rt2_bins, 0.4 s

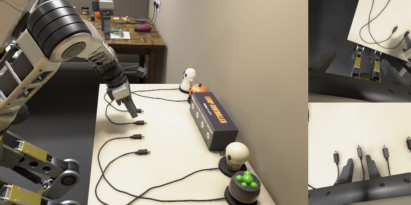R 424 -81 58, 42 -5 -91, -11 -99 0, 31. L 364 175 256, 0 0 -100, 0 -100 0, 110. Base. Camera 273 -756 519, 27 81 -52, 96 -27 7

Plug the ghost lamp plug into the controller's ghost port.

0 137 127 111 128 128 124 183 128 128 128 128 128 128 0 128 128 128
